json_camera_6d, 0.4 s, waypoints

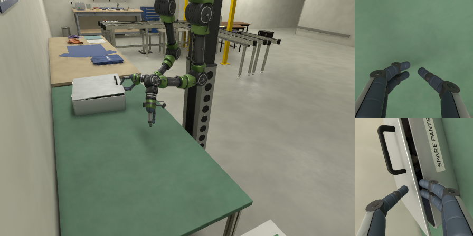R -417 -248 1683, -89 40 22, 45 76 47, 22, tips 0 -20 145, 12 19 147, -12 19 147. L -152 28 1272, -4 86 51, -4 51 -86, 16, tips 0 17 146, 12 -16 147, -12 -16 147. Base. Camera 817, 4 -86 -51
{"right": {"position": [-0.417, -0.248, 1.683], "rotation": [-0.021, -0.515, 0.857, 0.454, 0.759, 0.467], "gripper": 0.022, "thumb": [0.000, -0.020, 0.145], "index": [0.012, 0.019, 0.147], "middle": [-0.012, 0.019, 0.147]}, "left": {"position": [-0.152, 0.028, 1.272], "rotation": [0.998, 0.058, -0.011, -0.039, 0.507, -0.861], "gripper": 0.016, "thumb": [0.000, 0.017, 0.146], "index": [0.012, -0.016, 0.147], "middle": [-0.012, -0.016, 0.147]}, "base": [0.000, 0.000, 0.000]}

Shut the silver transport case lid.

{"right": {"position": [-0.409, -0.245, 1.689], "rotation": [-0.021, -0.514, 0.857, 0.455, 0.759, 0.466], "gripper": 0.021, "thumb": [0.000, -0.020, 0.146], "index": [0.012, 0.019, 0.147], "middle": [-0.012, 0.017, 0.146]}, "left": {"position": [-0.152, 0.028, 1.272], "rotation": [0.998, 0.058, -0.011, -0.039, 0.507, -0.861], "gripper": 0.016, "thumb": [0.000, 0.017, 0.146], "index": [0.012, -0.016, 0.147], "middle": [-0.012, -0.016, 0.147]}, "base": [0.000, 0.000, 0.000]}
